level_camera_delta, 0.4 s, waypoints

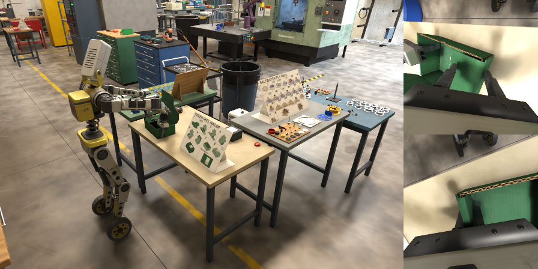R -325 1096 1981, -17 98 -11, -55 0 83, 9. L -451 1025 2165, 28 85 -45, -48 53 70, 63. Base. Camera 1120, 0 48 88, 100 0 0

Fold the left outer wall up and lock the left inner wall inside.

R500500500500501500491 L504515494523501519499 B500500500
